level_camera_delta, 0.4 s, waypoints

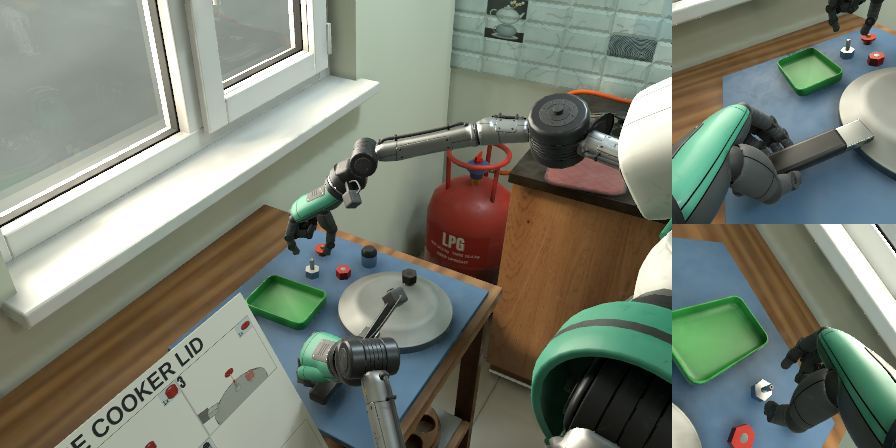R -67 739 1005, 0 100 0, -100 0 6, 28, tips 15 17 124, 15 77 125, 6 43 74, -10 40 65, -22 40 58. L -15 774 725, 19 91 36, 84 4 -55, 26, tips 15 -25 124, 22 -66 125, 4 -66 125, -12 -66 122, -28 -65 109. Base. Camera 819, -1 56 83, 100 3 0

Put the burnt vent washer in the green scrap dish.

R500494501500500499502t500498501i500502501m500500500r500500501l501500502 L500500500500499500486t501468488i499516495m500508497r501504498l501502499 B500500500
